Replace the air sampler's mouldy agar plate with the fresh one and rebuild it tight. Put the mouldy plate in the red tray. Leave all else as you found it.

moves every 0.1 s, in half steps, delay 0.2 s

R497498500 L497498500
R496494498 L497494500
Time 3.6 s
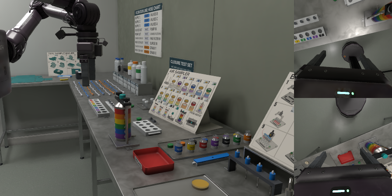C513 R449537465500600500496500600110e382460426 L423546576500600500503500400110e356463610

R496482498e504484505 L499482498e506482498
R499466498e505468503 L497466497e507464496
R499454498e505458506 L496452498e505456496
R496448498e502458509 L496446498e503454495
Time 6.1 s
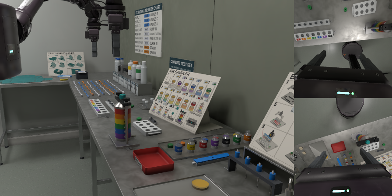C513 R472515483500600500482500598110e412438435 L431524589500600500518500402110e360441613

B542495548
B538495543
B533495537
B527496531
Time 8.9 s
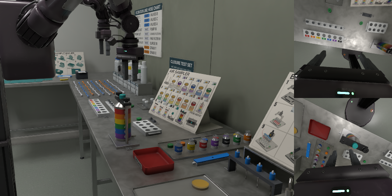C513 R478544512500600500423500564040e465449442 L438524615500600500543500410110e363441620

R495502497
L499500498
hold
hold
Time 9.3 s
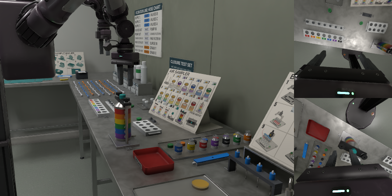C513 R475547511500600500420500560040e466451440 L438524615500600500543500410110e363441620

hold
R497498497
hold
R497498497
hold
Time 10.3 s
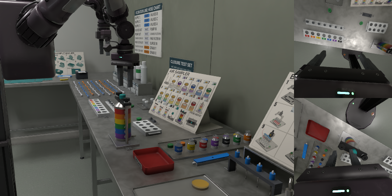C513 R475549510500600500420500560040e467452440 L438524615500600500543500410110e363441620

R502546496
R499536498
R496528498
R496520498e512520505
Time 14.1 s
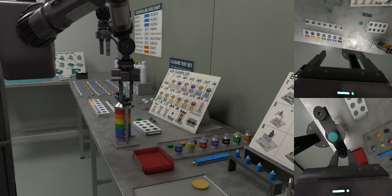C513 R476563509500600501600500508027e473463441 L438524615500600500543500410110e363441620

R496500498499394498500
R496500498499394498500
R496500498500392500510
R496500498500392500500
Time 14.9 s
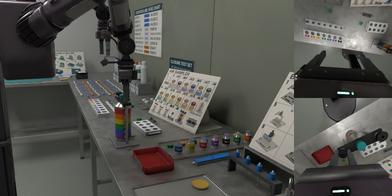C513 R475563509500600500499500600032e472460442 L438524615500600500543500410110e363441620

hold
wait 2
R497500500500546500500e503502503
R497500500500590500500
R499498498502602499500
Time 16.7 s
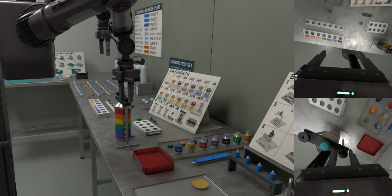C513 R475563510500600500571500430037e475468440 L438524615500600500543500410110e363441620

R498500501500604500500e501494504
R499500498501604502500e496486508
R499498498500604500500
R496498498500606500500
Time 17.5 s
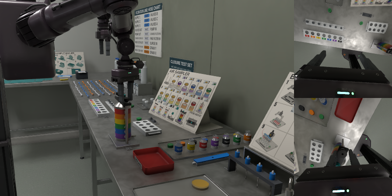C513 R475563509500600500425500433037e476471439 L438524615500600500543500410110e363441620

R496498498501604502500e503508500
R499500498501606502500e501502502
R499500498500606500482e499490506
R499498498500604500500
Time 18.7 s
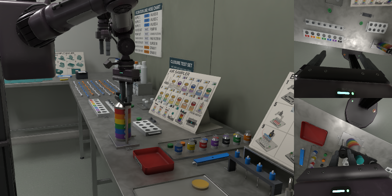C513 R476563509500600500418500558026e475469440 L438524615500600500543500410110e363441620

R496496501500394500500e498486507
R496496501500394500500
R496498501500394500500e498486510
R496498501499396498500
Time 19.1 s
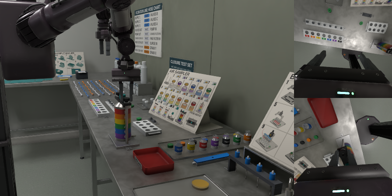C513 R476563509500600500402500480026e474466440 L438524615500600500543500410110e363441620

R494498499499396498500
R494498499500396500500e495484507
R494498499500394500500
R494498499500394500500e503506500
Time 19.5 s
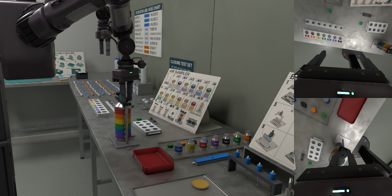C513 R476563509500600500447500415026e474464441 L438524615500600500543500410110e363441620

R494498499500394500500
R494498499500396500500
R494498499500396500500
R494498499500394500500e504506502
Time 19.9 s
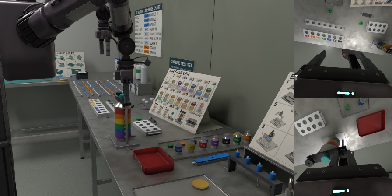C513 R476563509500600500525500403026e473463442 L438524615500600500543500410110e363441620

R496498498500394500500
R496498498499394498500
R496498498499396498500e501500504
R496498498500396500500
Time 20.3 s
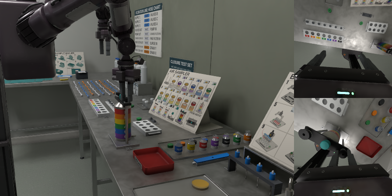C513 R476563510500600500588500452026e473463441 L438524615500600500543500410110e363441620

R496498498500394500500
R496498498499394498500
R496498498500396497500e503504500
R496498498502396499500e504512499
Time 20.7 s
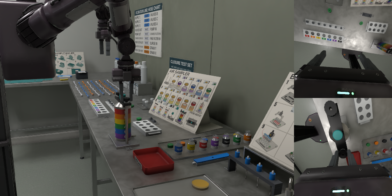C513 R476563510500600500595500531026e473462442 L438524615500600500543500410110e363441620

R496498498500396500511
R496498498500396500500
R497498500500402500500
R497498500500440500500
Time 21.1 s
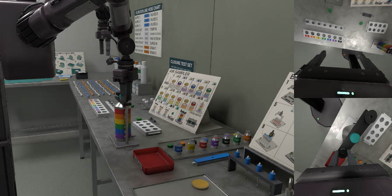C513 R475563509500600500544500590026e473462442 L438524615500600500543500410110e363441620

R499498498500480500500
R499500498
hold
hold
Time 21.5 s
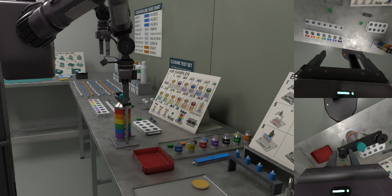C513 R475563510500600500497500600037e473461442 L438524615500600500543500410110e363441620

hold
hold
R497498497502546499500
R497498497502590499500e503510500
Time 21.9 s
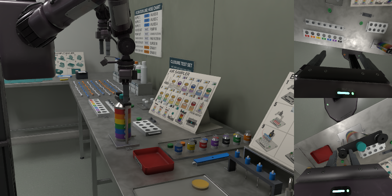C513 R475563510500600500498500600037e473461442 L438524615500600500543500410110e363441620

R499500498500604500500
R499498498500606500500
R499498498500606500500
R497500500500604500500e506510498
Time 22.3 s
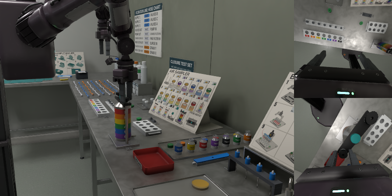C513 R475563509500600500559500581037e473463441 L438524615500600500543500410110e363441620

R497500500501604502500
R499498498503604500500
R499498498500606500500e504510499
R499500498500606500500
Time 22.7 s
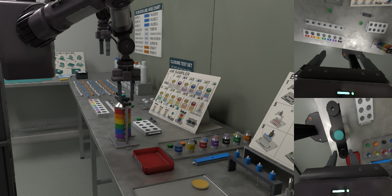C513 R475563510500600501599500513037e474466441 L438524615500600500543500410110e363441620

R499500498500606500500
R497498500500604500500e504508502
R497498500500604500500
R497498497500604500500e501504502
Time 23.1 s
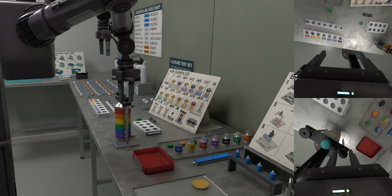C513 R475563510500600500577500437037e475469439 L438524615500600500543500410110e363441620

R497500497500606500500e499494506
R499500498500606500500e501494507
R499498498500604500500
R497498500500604500500
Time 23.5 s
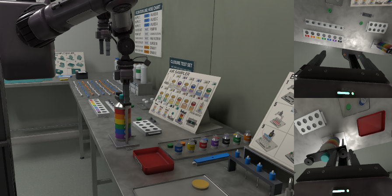C513 R475563509500600500507500400037e475469440 L438524615500600500543500410110e363441620

R497500500502604499500e500496503
R499500498502606499500e497486505
R499498498501606502500
R497498500501604502500e503508500
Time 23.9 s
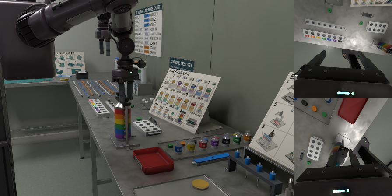C513 R475563510501600500433501426037e475470440 L438524615500600500543500410110e363441620

R497498497500604500500
R497498497500606500500e499492506
R499500498501606502500e498488507
R497500500501604502482
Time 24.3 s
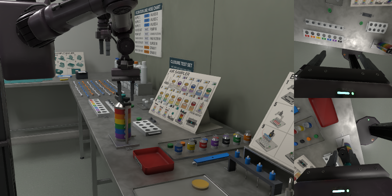C513 R475563509501600500400501498037e475470439 L438524615500600500543500410110e363441620

R497500500500604500500
R499498498500598500500e504508502
R499498498500560500500
R497496500501512502500
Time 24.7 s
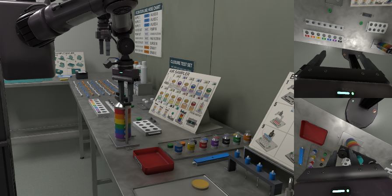C513 R475563510500600500429500571034e476470439 L438524615500600500543500410110e363441620

R497496500500458500500
R497496500500414500500e498490504
R497496500500396500490
R497496500500396500500e498486507
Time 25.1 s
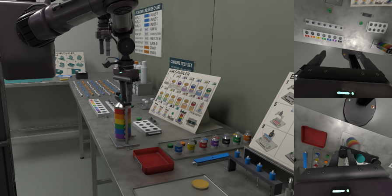C513 R475563509500600500425500566027e476470439 L438524615500600500543500410110e363441620

R497496500500396500500
R496496501500394500500
R496496501500394500500e496486508
R496496501502396499500
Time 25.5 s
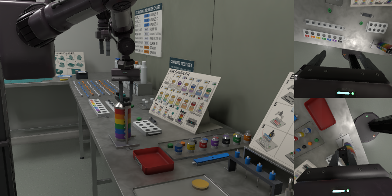C513 R476563509500600500400500491026e475468440 L438524615500600500543500410110e363441620

R496498501500396497500
R496498501499394498500e499484511
R494498499500394500500
R494498499500396500500e495484507
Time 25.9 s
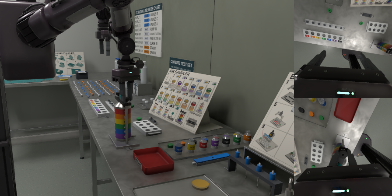C513 R476563509500600500438500422026e474465440 L438524615500600500543500410110e363441620

R494498499500394500500
R494498499500394500500e501500502
R494498499500396500500
R494498499500396500500
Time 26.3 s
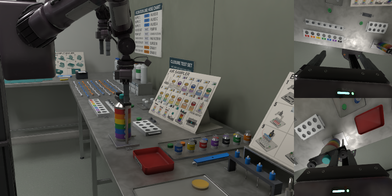C513 R476563509500600500515500401026e473462442 L438524615500600500543500410110e363441620

R494498499500394500500
R494498499499394498500e504504502
R496498498499394498500
R496498498500394500500
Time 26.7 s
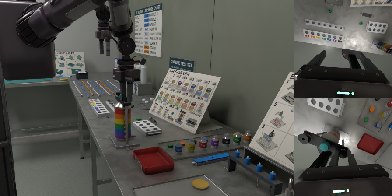C513 R476563510500600500582500443026e473461442 L438524615500600500543500410110e363441620

R496498498499396498500
R496498498499396498500e505510503
R496498498500396500500
R496498498500396500500
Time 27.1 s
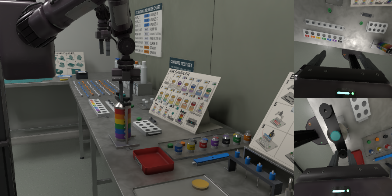C513 R476563510500600500598500520026e473461442 L438524615500600500543500410110e363441620

R496498498499394498500
R496498498500394500511
R496498498500396500500e494484508
R497498500500402500500
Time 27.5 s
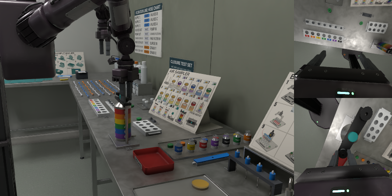C513 R475563510500600500553500585026e473461442 L438524615500600500543500410110e363441620

R497498500500440500500
R499500498500480500500
hold
hold
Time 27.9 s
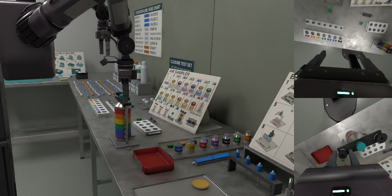C513 R475562510500600500498500600037e472459443 L438524615500600500543500410110e363441620

R499498498
hold
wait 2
R499498498502546499500
R499498498502590499500
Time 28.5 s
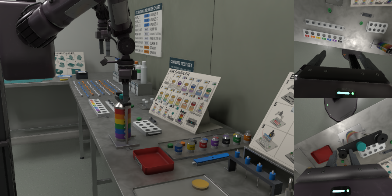C513 R475562510500600500498500600037e472459443 L438524615500600500543500410110e363441620

R497500497500604500500e507512499
R499500498500604500500
R497500500501604502500
R499500498501604502500
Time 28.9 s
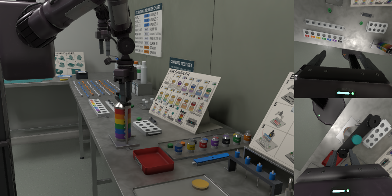C513 R475562509501600500551499586037e473461442 L438524615500600500543500410110e363441620

R499498498500606500500e506510501
R499498498500606500500
R496500498500604500500
R496500498500604500500e504510502
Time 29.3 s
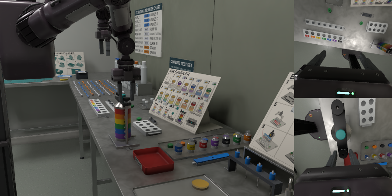C513 R475562510500600500597500523037e474464441 L438524615500600500543500410110e363441620

R499498498500604500500
R499498498502604499500
R499500498502604499500
R499498498500604500500e504508502
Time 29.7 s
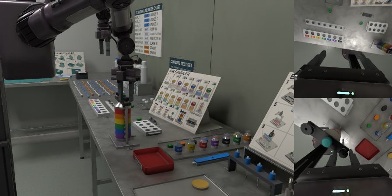C513 R475562509500600500584500445037e475467440 L438524615500600500543500410110e363441620

R499498498501606502500
R497498500500606500500e504508502
R497500500500604500500e499490508
R497500500500604500500e499488508
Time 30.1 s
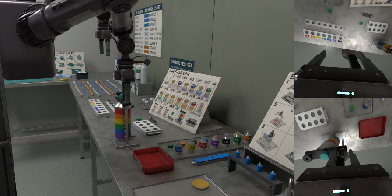C513 R475562509500600501518501402037e475470439 L438524615500600500543500410110e363441620

R497498497500604500500
R499498498501604502500e503510500
R499500498501606502500e501504502
R499500498500606500500e499490506
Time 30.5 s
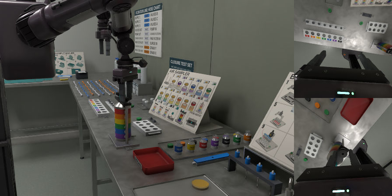C513 R475562510501600500441501419037e475469439 L438524615500600500543500410110e363441620

R499498498500604500500
R497498500500604500500e503502500
R496500498500604500500
R499498498500604500482e503502503
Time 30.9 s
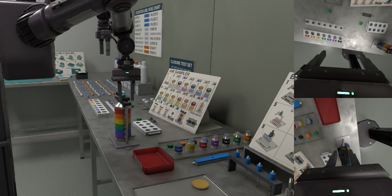C513 R475562510500600500401500487037e475469439 L438524615500600500543500410110e363441620

R499498498501606502500
R499498498501598502500e501504502
R497500497500560500500
R497498500502512499500
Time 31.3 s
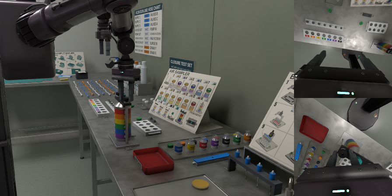C513 R475562510500600500423500563035e476470439 L438524615500600500543500410110e363441620

R497498500500456500500
R497498500500414500500
R497498500500398500490e498488507
R497498500499396498500
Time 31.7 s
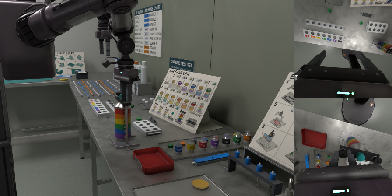C513 R476562509500600500430500572026e475470439 L438524615500600500543500410110e363441620

R497498500500394500500
R497498500500394500500e498486507
R496498501500396497500
R496498501500396500500
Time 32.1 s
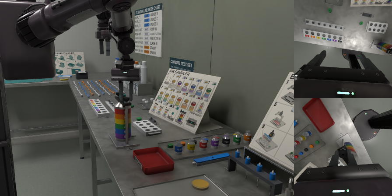C513 R476562509500600500400500500026e475468440 L438524615500600500543500410110e363441620

R496498501500394500500e496486508
R494498499502394499500
R494498499500396500500
R494498499499396498500e498484510
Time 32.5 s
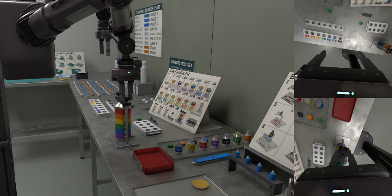C513 R476562509500600500431500427026e474465441 L438524615500600500543500410110e363441620

R494498499502394499500
R494498499500394500500
R494498499500396500500e503504503
R494498499500396500500
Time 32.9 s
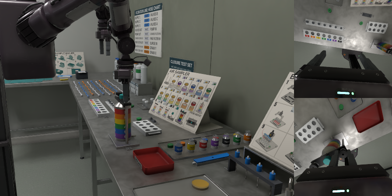C513 R476562509500600500506500400026e473462441 L438524615500600500543500410110e363441620

R496498498500394500500
R496498498500394500500e501504502
R496498498499396498500
R496498498499396498500
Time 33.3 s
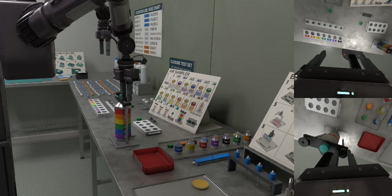C513 R476562509500600501576500435026e473462441 L438524615500600500543500410110e363441620

R496500498500394500500
R496500498499394498500e505508503
R496500498499396498500
R496500498500394500500
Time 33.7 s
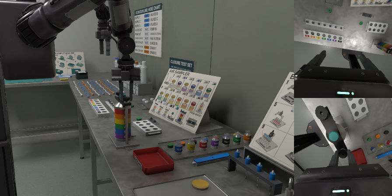C513 R476562509500600501599500511026e473461442 L438524615500600500543500410110e363441620

R496500498500394500500
R496500498500396500511
R496500498500396500500
R496500498500402500500e496484511
